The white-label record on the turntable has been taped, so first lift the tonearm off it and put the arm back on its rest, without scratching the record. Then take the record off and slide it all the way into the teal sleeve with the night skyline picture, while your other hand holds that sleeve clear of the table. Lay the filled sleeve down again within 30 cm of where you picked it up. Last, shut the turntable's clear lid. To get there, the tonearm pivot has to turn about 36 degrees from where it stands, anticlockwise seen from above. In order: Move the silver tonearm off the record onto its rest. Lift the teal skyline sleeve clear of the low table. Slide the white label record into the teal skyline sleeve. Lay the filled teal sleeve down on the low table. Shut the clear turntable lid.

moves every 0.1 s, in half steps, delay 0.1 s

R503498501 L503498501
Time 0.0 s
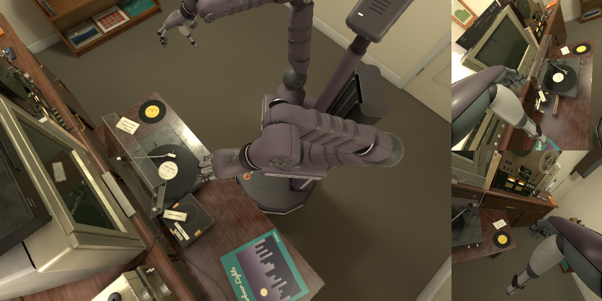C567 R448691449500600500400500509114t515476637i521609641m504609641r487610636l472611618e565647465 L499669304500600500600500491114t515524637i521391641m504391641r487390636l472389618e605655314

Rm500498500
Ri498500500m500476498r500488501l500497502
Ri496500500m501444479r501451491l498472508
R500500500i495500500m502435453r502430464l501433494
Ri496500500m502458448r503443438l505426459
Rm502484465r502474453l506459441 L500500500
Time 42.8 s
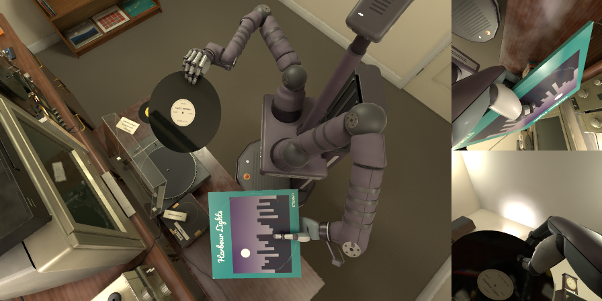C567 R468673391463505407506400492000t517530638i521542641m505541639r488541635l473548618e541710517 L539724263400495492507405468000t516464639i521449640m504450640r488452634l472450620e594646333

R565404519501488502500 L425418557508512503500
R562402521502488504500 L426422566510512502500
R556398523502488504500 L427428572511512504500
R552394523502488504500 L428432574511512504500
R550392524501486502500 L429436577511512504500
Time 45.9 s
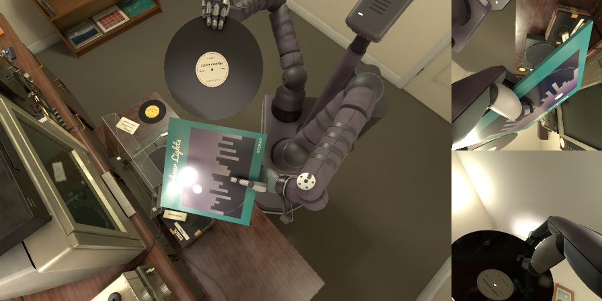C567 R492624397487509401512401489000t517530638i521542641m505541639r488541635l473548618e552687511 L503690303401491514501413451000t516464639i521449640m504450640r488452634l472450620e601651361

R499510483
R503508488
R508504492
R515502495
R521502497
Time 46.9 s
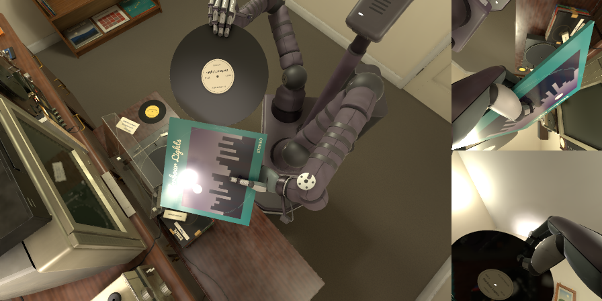C567 R497627394487509401512401489000t517530638i521542641m505541639r488541635l473548618e551690513 L503690303401491514501413451000t516464639i521449640m504450640r488452634l472450620e601651361

R521504493
R517502488
R512502482500498500500
R505504476
R501508473
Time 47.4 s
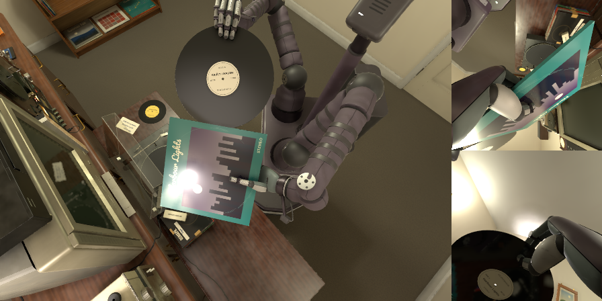C567 R500628392487509401512401489000t517530638i521542641m505541639r488541635l473548618e551692514 L503690303401491514501413451000t516464639i521449640m504450640r488452634l472450620e601651361

R499512472
R499514474
R501510482
R501506488
hold
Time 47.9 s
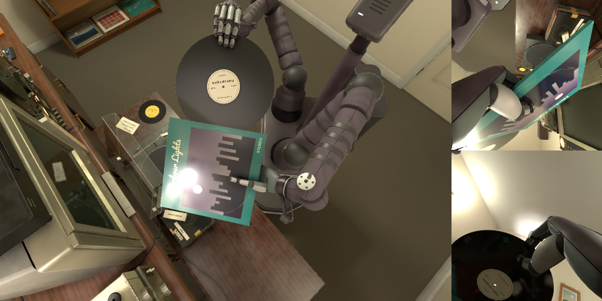C567 R500630387488510401512401489000t517530638i521542641m505541639r488541635l473548618e547692513 L503690303401491514501413451000t516464639i521449640m504450640r488452634l472450620e601651361

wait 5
R502498499
hold
R502498499498500501500
hold
R502498499
hold
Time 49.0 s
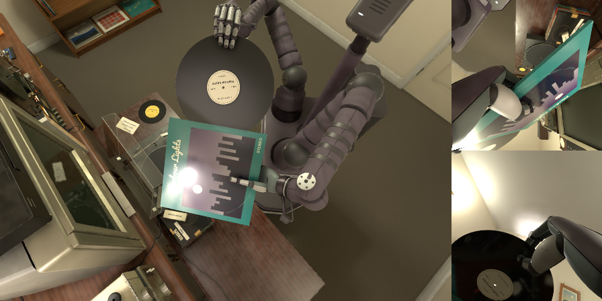C567 R500630387487509401512401489000t517530638i521542641m505541639r488541635l473548618e547693513 L503690303401491514501413451000t516464639i521449640m504450640r488452634l472450620e601651361

R501500497
R500506489
R497514479
R493526464
R490534454
R489538446
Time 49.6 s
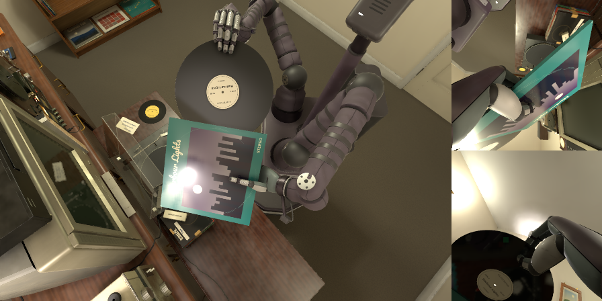C567 R499633383488509401512401490000t517530638i521542641m505541639r488541635l473548618e545693512 L503690303401491514501413451000t516464639i521449640m504450640r488452634l472450620e601651361

R490540443
R490540443
R490542443500502500500
R489540446
R491540445
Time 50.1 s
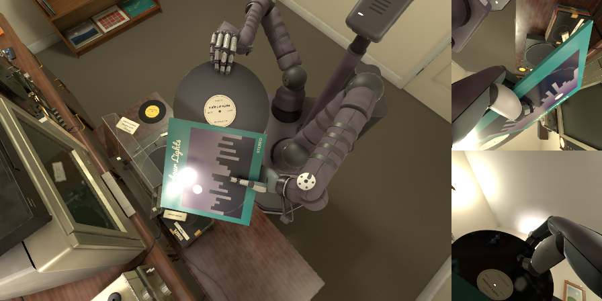C567 R497642371487509401512401490000t517530638i521542641m505541639r488541635l473548618e540689507 L503690303401491514501413451000t516464639i521449640m504450640r488452634l472450620e601651361

R489540446
R490540443
R488540444
R490540443
R491540445
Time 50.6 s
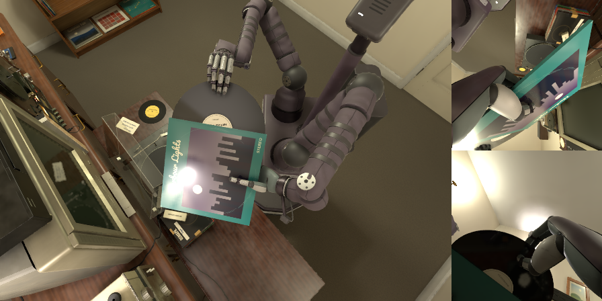C567 R494650359487509401512401489000t517530638i521542641m505541639r488541635l473548618e535683500 L503690303401491514501413451000t516464639i521449640m504450640r488452634l472450620e601651361

R491540445498500501500e468480457
R490538448e466484458
R491536449e464488459
R491532456e468494466
R495526463e472498471
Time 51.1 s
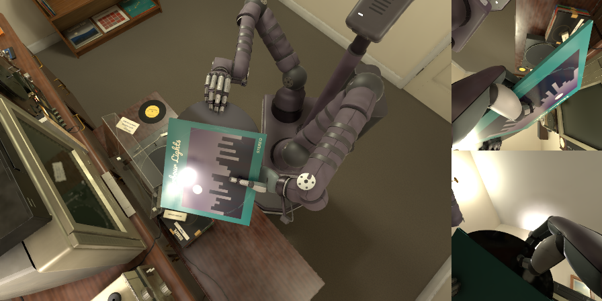C567 R492659348487508401512401490000t517530638i521542641m505541639r488541635l473548618e528680492 L503690303401491514501413451000t516464639i521449640m504450640r488452634l472450620e601651361

R497520473e480500478
R498512481e485502485
Re490502491
R500502496
hold
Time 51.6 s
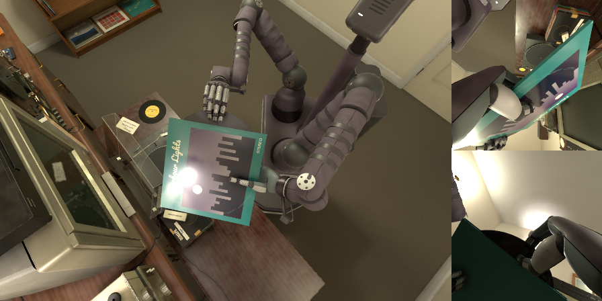C567 R491662343487508401512401490000t517530638i521542641m505541639r488541635l473548618e524679487 L503690303401491514501413451000t516464639i521449640m504450640r488452634l472450620e601651361

hold
hold
Rt500517495i498486492m500496497
Rt500506499i499495498m500498499r500499500
Rt500499500i502501500m500501500r500501500l500501500
Rt501497500i504503500m500503500r500503500l500504500
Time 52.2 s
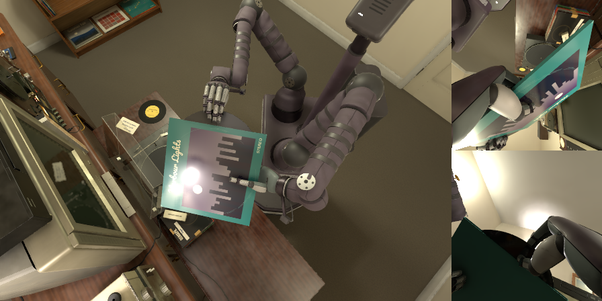C567 R491663343487509401512401490000t516529638i517542641m504541640r488541635l473548618e523680487 L503690303401491514501413451000t516464639i521449640m504450640r488452634l472450620e601651361

Rt500495500i501505500m500505500r500504500l500506500
Rt499483500i501526501m500521501r499521501l500514502
Rt499475500i500528500m500525501r499531501l500521503
Rt498480501i500518499m500518500r500525500l500517502
Rt499495501i500508499m500513500r500513500l500511500
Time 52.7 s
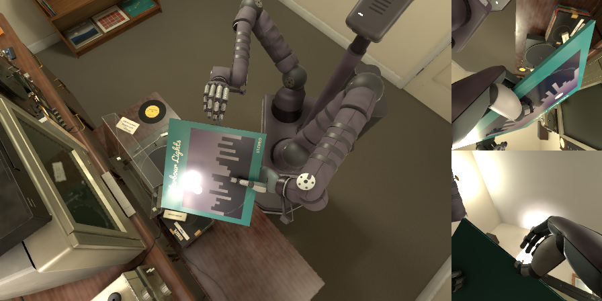C567 R491663343487508401512401490038t516511639i521566642m504561641r487562636l473564620e523680487 L503690303401491514501413451000t516464639i521449640m504450640r488452634l472450620e601651361

Rt499506500l500507500 L503498501501500502500
Rr500501500
Rl500502500
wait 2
R503498501
R504492509
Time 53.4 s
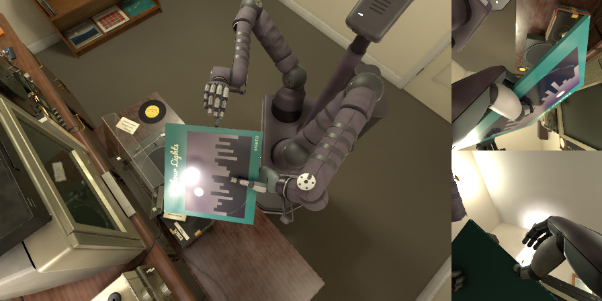C567 R491663343487508401512401490050t515510639i521574641m504574641r487575636l473577621e523680487 L503690303401491514501413451000t516464639i521449640m504450640r488452634l472450620e601651361

R506486519
R509474535
R512466547
R513460553
R514460555
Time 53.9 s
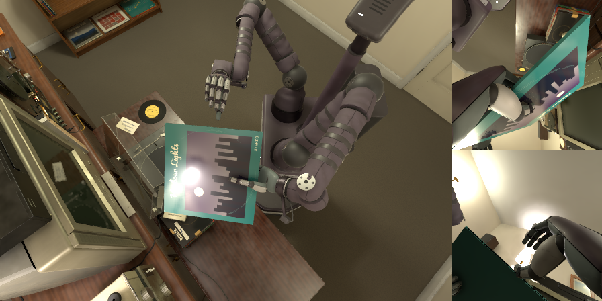C567 R492658349487508401512401490050t515510639i521574641m504574641r487575636l473577621e527679491 L503690303401491514501413451000t516464639i521449640m504450640r488452634l472450620e601651361

R510464548
R508472538500500500500
R505482522
hold
hold
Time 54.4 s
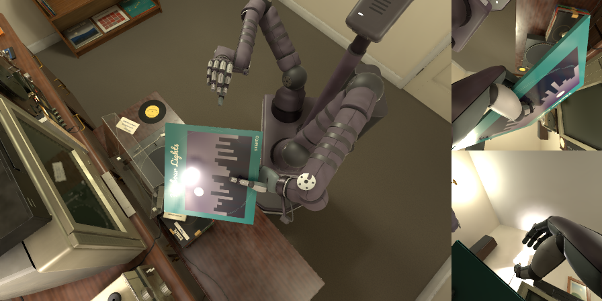C567 R494653357487509401512401490050t515510639i521574641m504574641r487575636l473577621e534680497 L503690303401491514501413451000t516464639i521449640m504450640r488452634l472450620e601651361

hold
R483512497505504498500t500494500i500506500m500507500r500507500l500507500 L512508484498498501500
R461526491510508493500t500482500i500518500m500517500r500519500l500514500 L525518463496496500500
R432546484517514490500t500472500i500529500m500522501r500520501l500527500 L543534435492492501500
R410560481520516487500t500475498i500527499m500526500r500525500l500523498 L555542417489490500500
R397570480524520485500t500485497i500516499m500518499r500518499 L563550404487488501500
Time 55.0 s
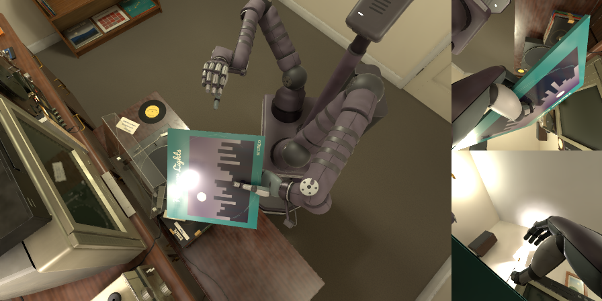C567 R488656356484513402509402485087t515491640i521594641m504591641r487592637l472596622e534679496 L506693298401492512502412453000t515464639i521449640m504450640r488452634l472450620e601650359

R393574480526520484500m500510499 L565552401485488500500
R392576484526522484500l500501500 L567556405485488500500
R395576490526522484500 L570560412487488499500
R395578494528522483500l500502499 L573570424489488500500
R395578496528522485500l500502499 L575578432489488500500
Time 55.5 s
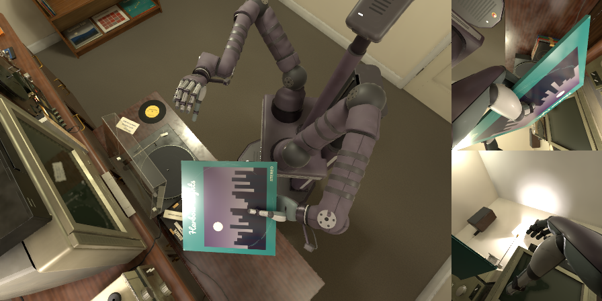C567 R465673352473533409494406468114t515476637i521609640m504609641r487610636l472609619e529676489 L519704278400493505505408462000t515464639i521449640m504450640r488452634l472450620e598647348

R395580501528522485500 L575582438489488500500
R397582504528522485500 L576584440489490500500
R399584510528522483500 L579584441489490500500
R400584512528522483500 L578586444489490500500
R408580515526522484500 L572582450489490500500
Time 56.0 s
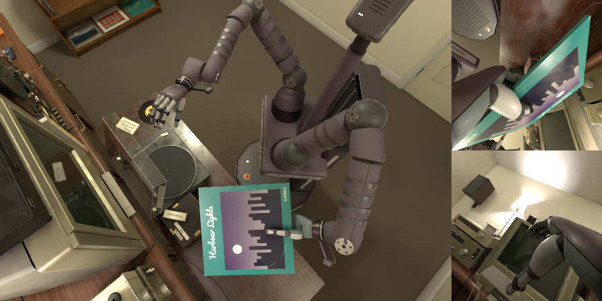C567 R443691353465553423478415451114t515476637i521609640m504609641r487610636l472611618e523674481 L535721264400492498508405469000t515464639i521449640m504450640r488452634l472450620e594646333

R415574516525520487500 L566578457489490500500
R425564518523518488500 L558572468491492500500e436514399
R436556518519516489500 L551564477491492500500e451518414
R445550518517516490500 L544558487493494499500e503520448
R451546517516514491500 L542554492493494499500e565524478
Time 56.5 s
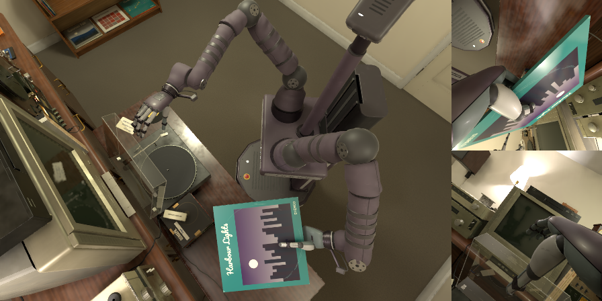C567 R425708356462569439462428442114t515476637i521609640m504609641r487610636l472611618e519672470 L548738255401492493509403476000t515464639i521449640m504450640r488452634l472450620e584648312

R452542519516514493500 L551566493491492500500
R453544517516512491500 L560584491491490500500
R462534513513510494500 L567600488489490500500
R479520507 L569608489489490500500
L568612496488488499500
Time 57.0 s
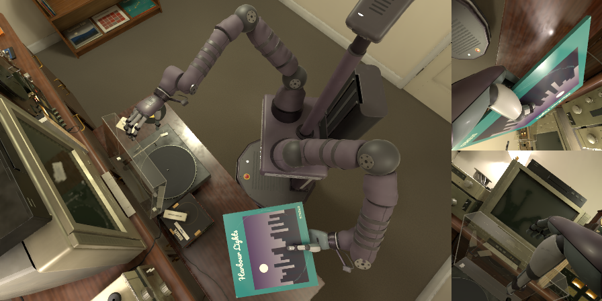C567 R414718360462578450452438438114t515476637i521609640m504609641r487610636l472611618e516671461 L559753252401492488510402483000t515464639i521449640m504450640r488452634l472450620e605657308

L565612504487486499500
L560612517486484498500
L555614526484484498500
L552614529482484499500
L554614528480482500500
